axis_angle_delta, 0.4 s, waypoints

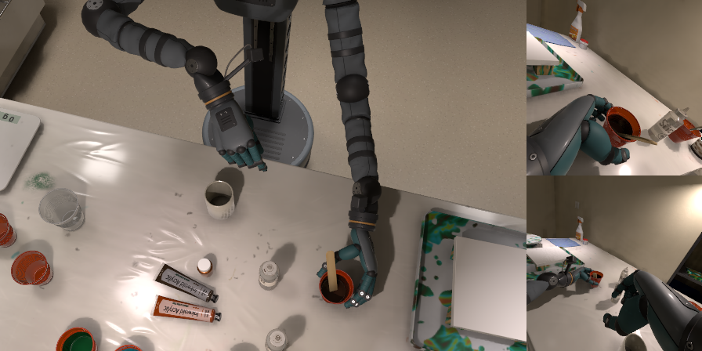R 504 127 956, 6 48 -87, 89 38 27, 20, tips 15 23 124, 15 71 126, 7 44 74, -10 40 66, -22 39 59. L 684 343 790, 73 -52 -44, -58 -82 1, 69, tips 15 -5 124, 21 -89 126, 4 -89 125, -12 -88 122, -28 -90 109. Camera 937 224 1798, -42 -9 -90, -24 97 2

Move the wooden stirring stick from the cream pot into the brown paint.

right position: 0.0 0.0 0.0; gripper: 2.0; thumb: 0.0 0.0 0.0; index: -0.1 0.0 0.0; middle: 0.0 0.0 0.0; ring: 0.0 0.0 0.0; little: 0.0 0.0 0.0
left position: -1.1 0.7 0.7; gripper: 8.5; thumb: 0.0 0.8 0.0; index: 0.0 -0.8 0.0; middle: 0.0 -0.9 0.0; ring: 0.0 -0.9 0.0; little: 0.1 -0.5 -0.2
